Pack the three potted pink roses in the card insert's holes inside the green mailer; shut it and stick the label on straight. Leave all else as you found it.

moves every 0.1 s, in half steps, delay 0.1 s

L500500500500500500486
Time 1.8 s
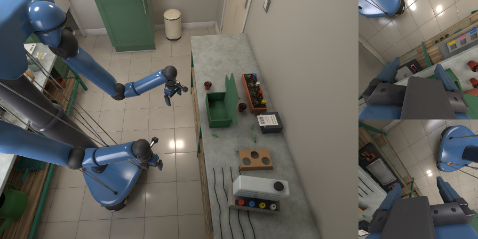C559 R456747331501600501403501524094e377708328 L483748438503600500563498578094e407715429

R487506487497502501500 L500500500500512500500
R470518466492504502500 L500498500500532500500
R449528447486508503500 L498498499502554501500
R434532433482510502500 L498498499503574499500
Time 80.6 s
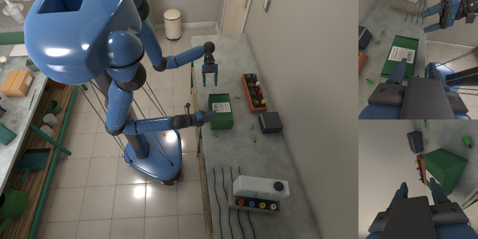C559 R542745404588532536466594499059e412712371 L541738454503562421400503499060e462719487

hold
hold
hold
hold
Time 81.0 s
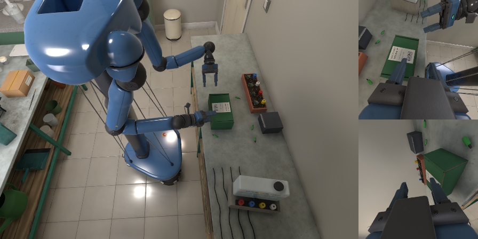C559 R542745404588532536466594499059e412712371 L541738454503562421400503499060e462719487

done
